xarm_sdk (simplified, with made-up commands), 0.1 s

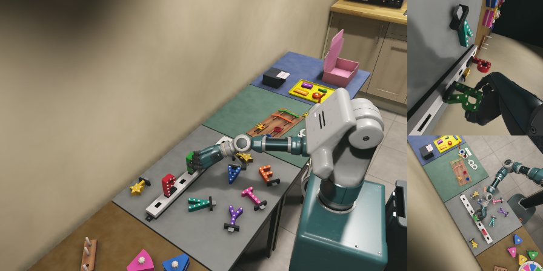R 560 -368 102, 88 -24 -41, 25 97 -2, 34, tips 14 12 124, 15 77 125, 6 45 63, -10 43 56, -22 41 51. Base. Camera 125 501 1045, 31 -70 -64, -93 -38 -4
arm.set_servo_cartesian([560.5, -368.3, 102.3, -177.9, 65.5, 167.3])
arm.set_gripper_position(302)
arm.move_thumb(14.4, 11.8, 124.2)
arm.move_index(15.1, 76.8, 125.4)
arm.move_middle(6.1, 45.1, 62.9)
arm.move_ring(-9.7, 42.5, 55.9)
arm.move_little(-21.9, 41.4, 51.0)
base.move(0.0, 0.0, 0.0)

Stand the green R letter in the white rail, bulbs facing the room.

arm.set_servo_cartesian([560.0, -368.1, 102.2, -177.7, 65.5, 167.4])
arm.set_gripper_position(313)
arm.move_thumb(14.5, 10.8, 124.3)
arm.move_index(15.7, 78.3, 125.4)
arm.move_middle(6.1, 44.4, 62.8)
arm.move_ring(-9.8, 42.4, 56.0)
arm.move_little(-21.4, 41.0, 51.3)
